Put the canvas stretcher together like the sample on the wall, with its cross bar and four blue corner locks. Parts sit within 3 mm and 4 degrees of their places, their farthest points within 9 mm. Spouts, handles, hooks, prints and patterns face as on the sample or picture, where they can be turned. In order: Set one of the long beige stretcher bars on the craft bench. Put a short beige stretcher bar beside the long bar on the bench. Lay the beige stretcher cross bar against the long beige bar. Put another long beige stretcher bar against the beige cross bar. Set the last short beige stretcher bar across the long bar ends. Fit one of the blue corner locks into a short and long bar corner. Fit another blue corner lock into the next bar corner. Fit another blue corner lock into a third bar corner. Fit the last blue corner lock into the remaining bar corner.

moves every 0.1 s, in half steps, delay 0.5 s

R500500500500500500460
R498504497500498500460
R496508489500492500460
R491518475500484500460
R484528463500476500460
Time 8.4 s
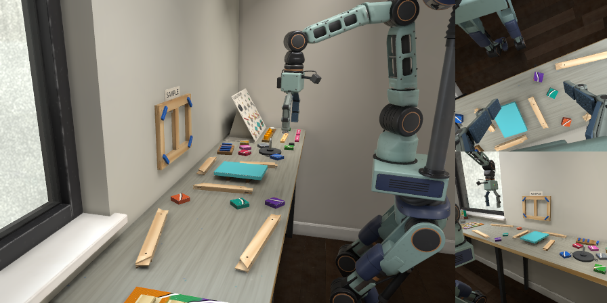C517 R553570568500600500462500407138e637476573

R478538450500470500460
R477542444500466500466
R476542442500464500500
R476544442498462501500
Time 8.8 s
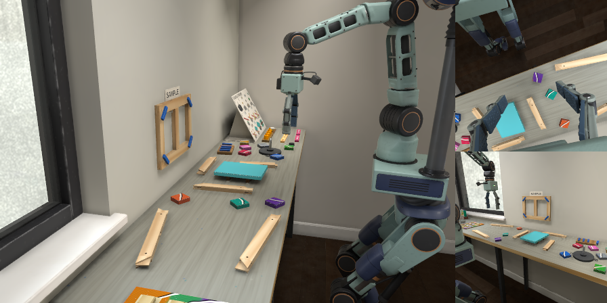C517 R552571566500600500466500406106e636476573

R474544443498462501500
R476544442498462501500
R476544442500464500500
R476542442498464501500
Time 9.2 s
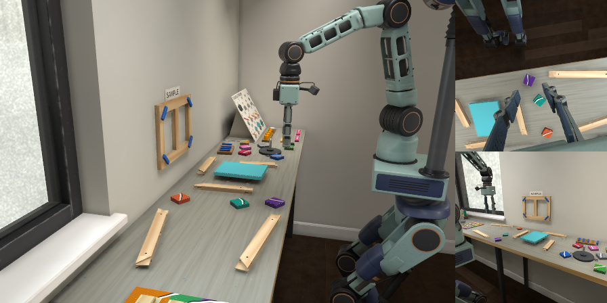C517 R548579555500600501489501401050e629478570

R476542442498462501500
R476544442498462501500
R475544440498464501500
R476544442498464501500
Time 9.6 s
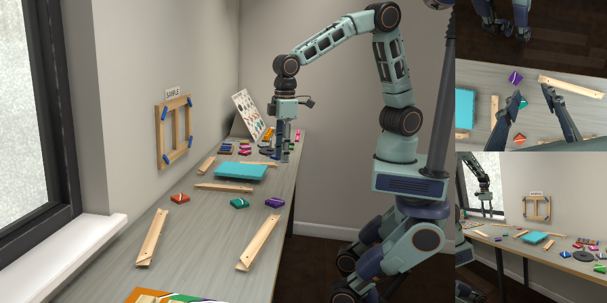C517 R542589543500600500518500402051e619481565

R474544443499462503500
R474544443499462503500
R476544442500464500500
R476544442500464500500
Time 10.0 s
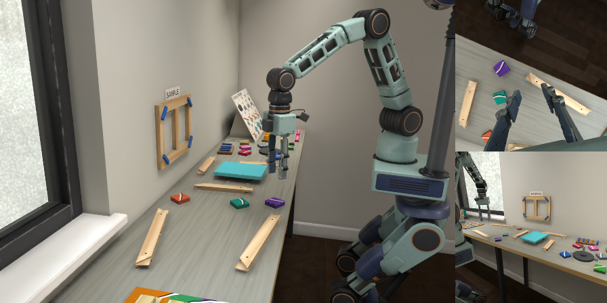C517 R537598530501600500544500410051e609487560

R476544442498462501500
R476542442498464501500
R476544447498466501500
R478546450498468501500
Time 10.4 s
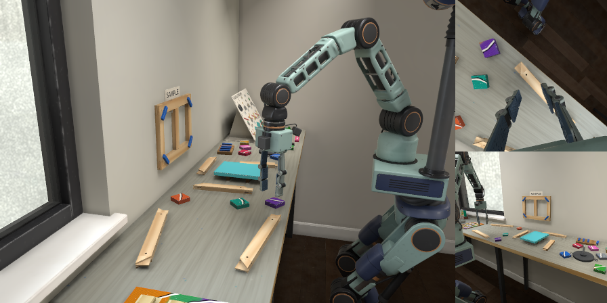C517 R531609516500600501570500428051e597497553

R484542463498476501500
R492534482498488501500
R498520497
R500508500
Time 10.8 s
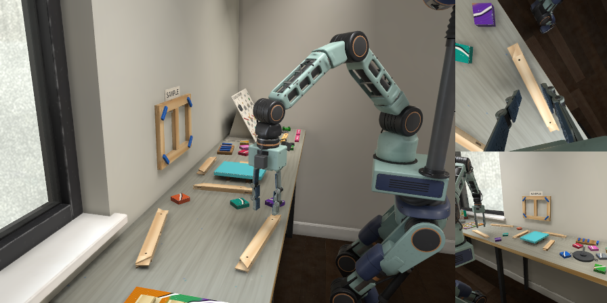C517 R526617505501600501585500447051e590505548

hold
hold
R498508501
R496520500
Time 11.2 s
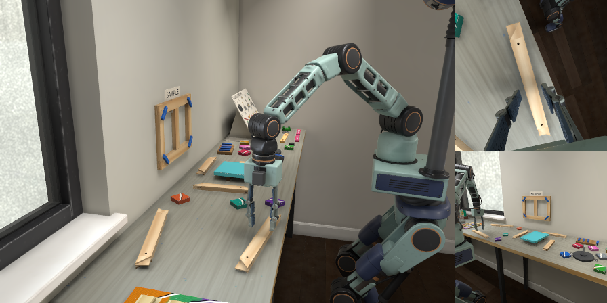C517 R523626499501600500592499461051e584514544

R495530499
R496532498
R497530499
R498522501
R500512500
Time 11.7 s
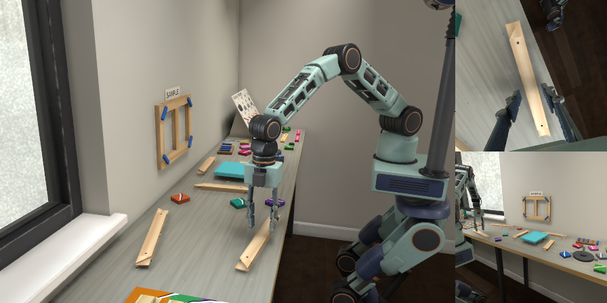C517 R523627499500600500592500460051e584515544

hold
R500500500
R500500500500500500473
hold
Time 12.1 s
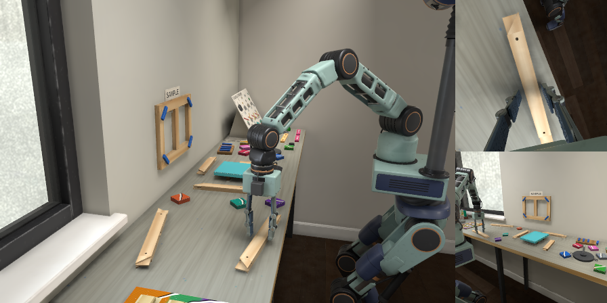C517 R522633499501600500592500460051e582518543

hold
hold
hold
hold
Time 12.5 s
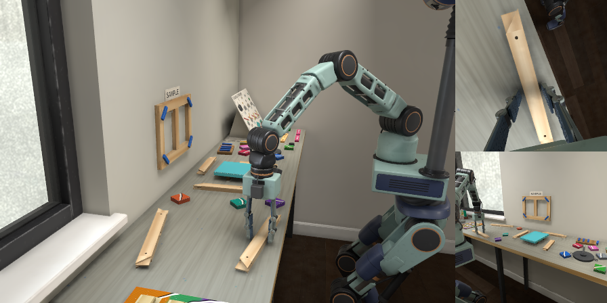C517 R522635499500600500592500460051e581519542

hold
hold
R500488500
R500474500
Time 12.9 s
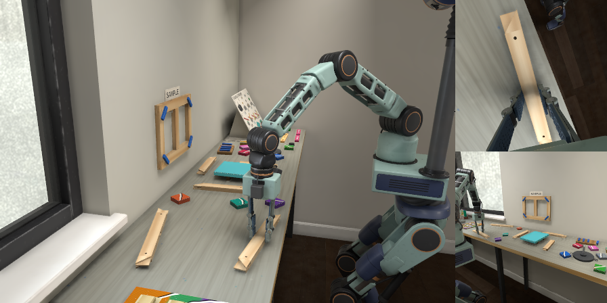C517 R522635499501600500592500460034e581519542

R500450500
R500434496500496500500
R500436477500488500500
R503456461500478500500
R503502461500478500500
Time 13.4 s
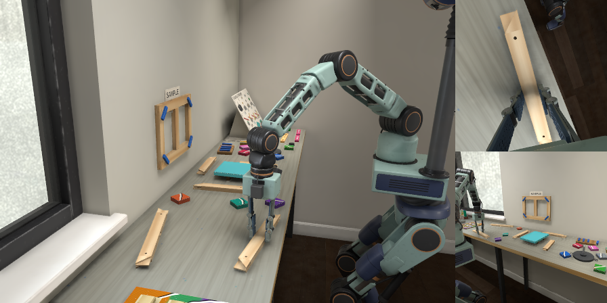C517 R522634499500600500592500460033e582518543

R502540471500486500500
R501548486500492500500
R500532496
R500514500
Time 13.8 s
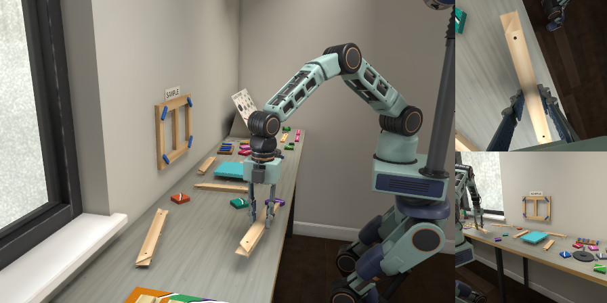C517 R522622497500600500593500464033e585513544

R500504500
hold
hold
R506506503
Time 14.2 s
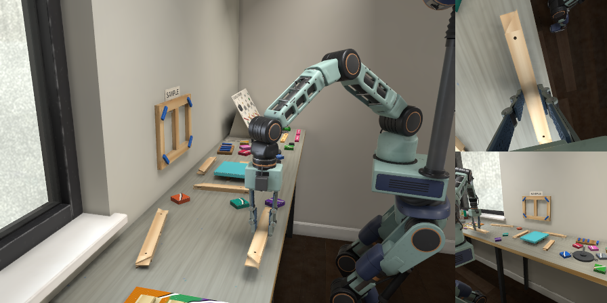C517 R522626490501600500597500475033e583518540

R512514505
R510520506
R505524501
R503524501
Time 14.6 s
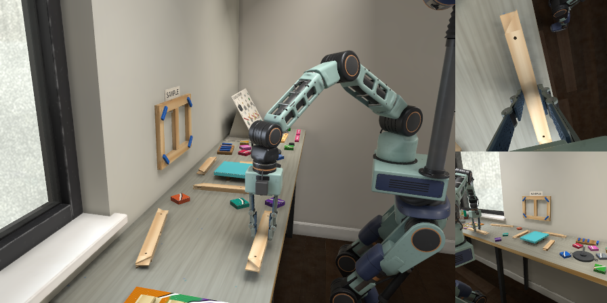C517 R523628490500600500597500476033e583519540

R500520500500500500518
R500512500
hold
hold
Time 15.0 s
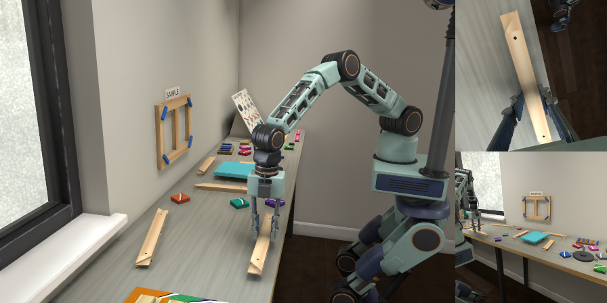C517 R524632491500600500597500476033e583519540

hold
hold
hold
hold
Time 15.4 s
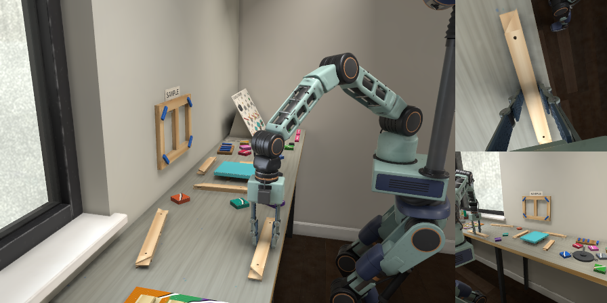C517 R524635491500600500597500475045e582521539

R500488500
R501472502
R499446505500502500500
R494430513500506500500
R483438542500518500500
R473460573500530500500e511468531
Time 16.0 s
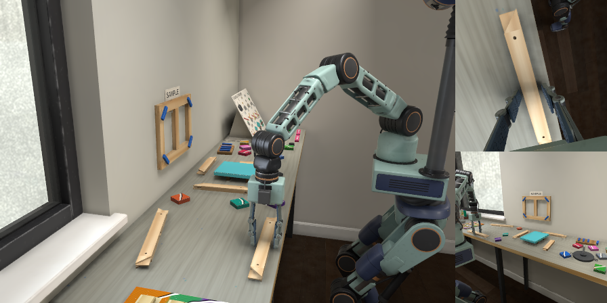C517 R525634491500600500597500476052e582520539

R467482591500536500500
R467494588500536500500
R465500592502536499500
R467500591502536499500
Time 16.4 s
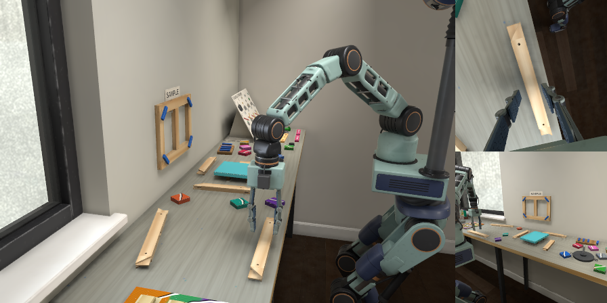C517 R524623493500600500596500472052e584515542

R466500593500538500500
R465500592500538500500
R467502591500536500500
R467502591502536499500
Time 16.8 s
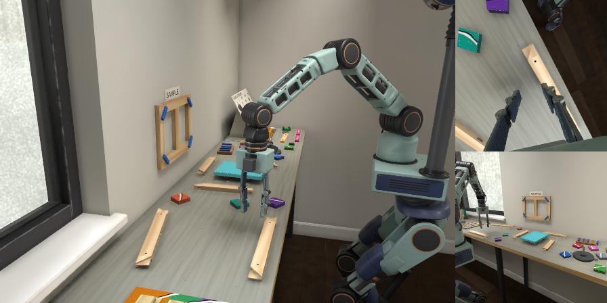C517 R517620512500600500585500448052e585510549

R465500592502538499500
R465500592500538500500
R468502592500536500500
R468500592500536500500
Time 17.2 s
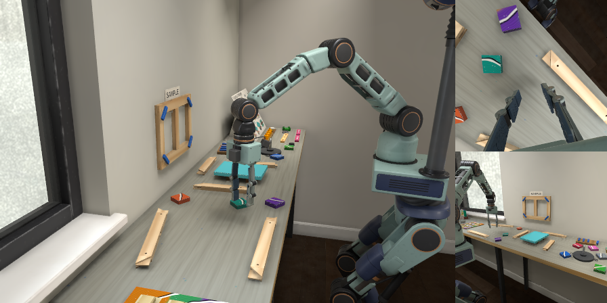C517 R510619532500600500568500426051e583509557

R467500591501536502500
R467500591501538502500
R465502592500538500500
R465500592500536500500
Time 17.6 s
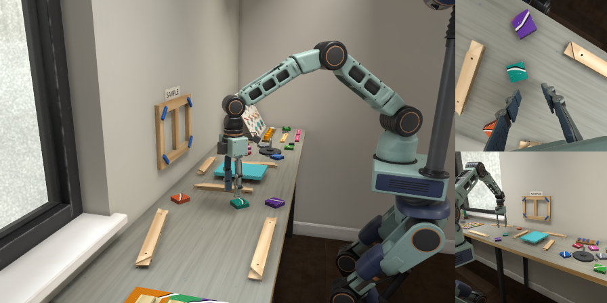C517 R502620552500600500544499410052e580511564

R468500592502536499500
R467500588500536500500
R468506585501534502500
R473512573501530502500
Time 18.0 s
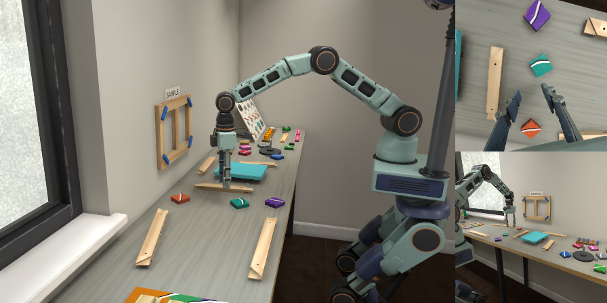C517 R495620571500600500518500402052e577515571

R484518544500518500500
R493522520500508500500
hold
R500504500
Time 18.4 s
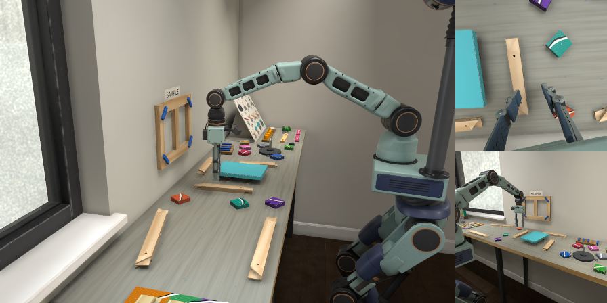C517 R488620591500600500491500400052e572523580

hold
hold
R499514498
R496526498
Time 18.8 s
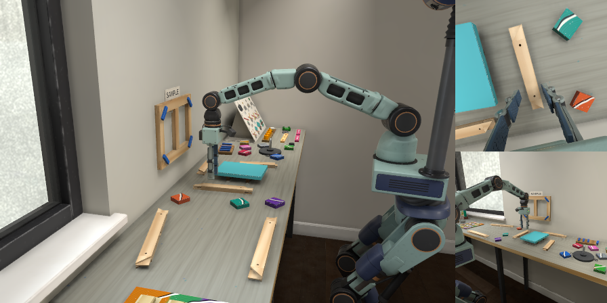C517 R485624600500600499479499402052e568531585

R496538498
R496542498
R499538498
R497528499
R500516500
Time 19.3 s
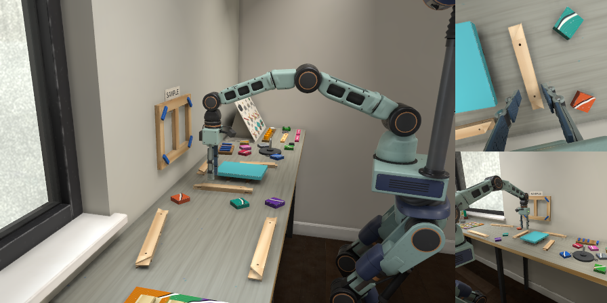C517 R485624599500600500479500402051e568532585

hold
hold
R500498500500500500472
hold
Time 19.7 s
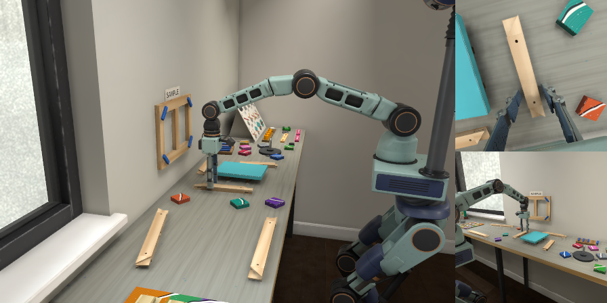C517 R484633599500600500479500402052e566536585

hold
hold
hold
hold
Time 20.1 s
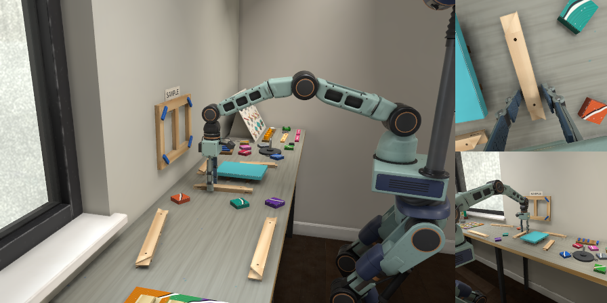C517 R484635599500600500479500402052e566537585

hold
hold
R500488500
R500470500
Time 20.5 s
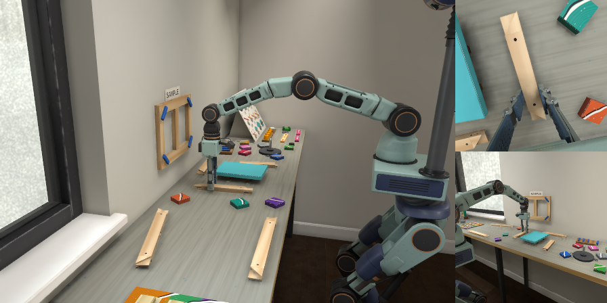C517 R484635599500600500479500402033e566537585

R500440500
R502422499500496500500
R506424490500484500500
R512444481502472499500
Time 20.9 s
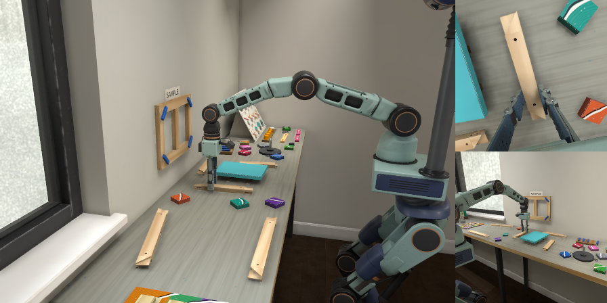C517 R484635599500600500479500402033e566537585

R516470475502464499500
R516490472500462500500
R516500475499462498500
R516500475499462498500
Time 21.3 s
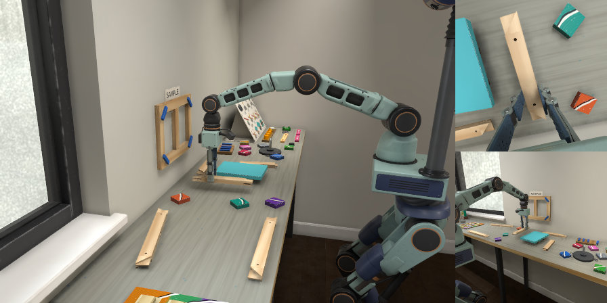C517 R484624599500600500480500402033e568531584

R517500474500462500500
R517498474498462501500
R517498474500462500500
R516500475500462500500
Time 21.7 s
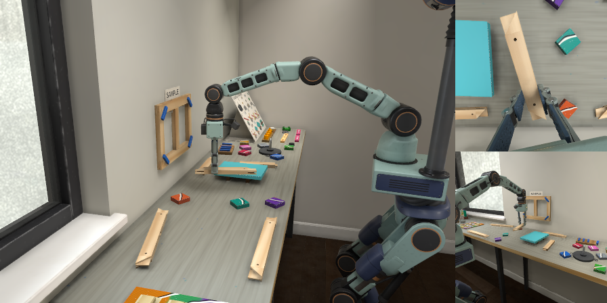C517 R487616594500600500505500400033e571524583

R515500473500462500500
R516500475500462500500
R516500475499462498500
R516500475500462500500
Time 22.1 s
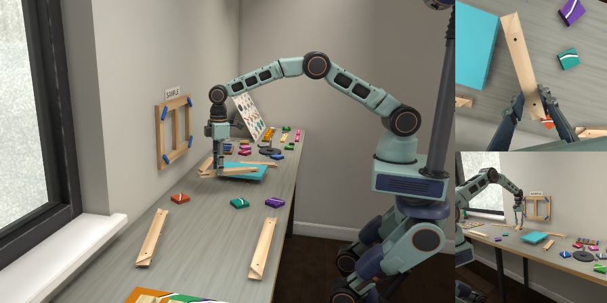C517 R491616588500600500533500406033e574519582

R516498475500462500500
R517498474500462500500
R517500474500462500500
R516500475500462500500
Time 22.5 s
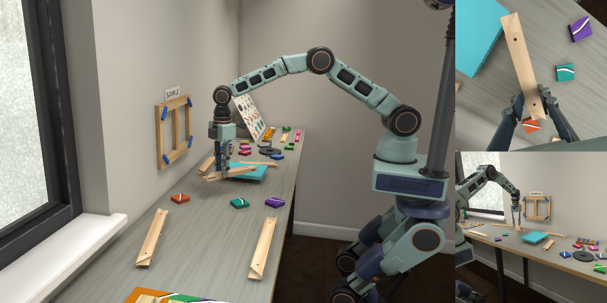C517 R494616583500600500558500419033e576515581

R516498475499462498500
R516500475499462498500
R516500475500462500500
R517498474500462500500
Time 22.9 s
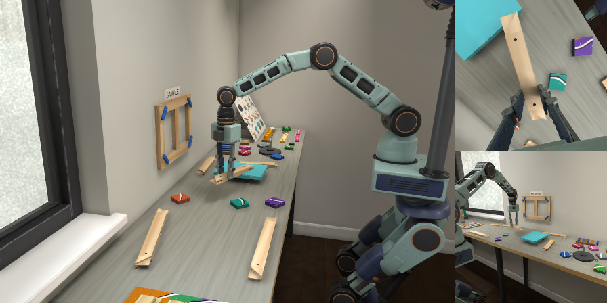C517 R498616577500600500579500439033e578512580

R517498474498462501500
R517500474498462501500e509488492
R516500475500462500500e507490492
R516500475500462500500
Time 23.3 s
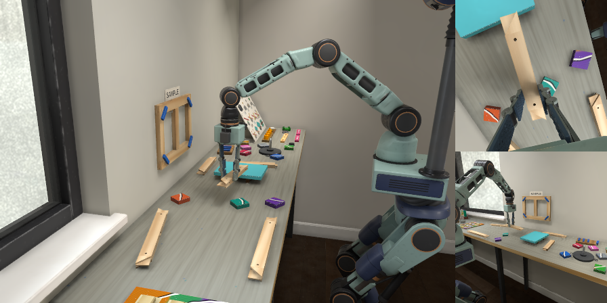C517 R501616572501600500594500465033e580510580

R517500477500462500500
R516500475500462500500
R515498473500462500500
R516500475500462500500
